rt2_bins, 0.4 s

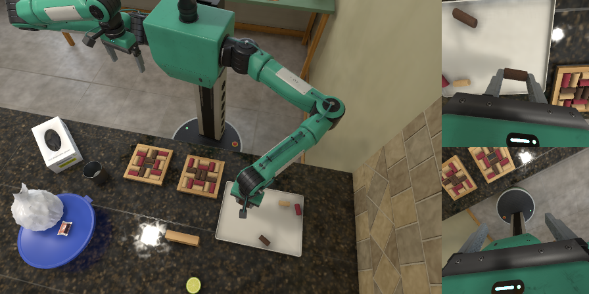R 355 -98 435, 0 0 -100, -10 -99 0, 110. L 578 440 106, 2 0 -100, -7 -100 0, 44. Base. Camera 886 453 1049, -47 -17 -87, -36 93 0

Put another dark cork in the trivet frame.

0 128 128 128 128 128 128 0 124 54 135 127 129 138 162 128 128 128
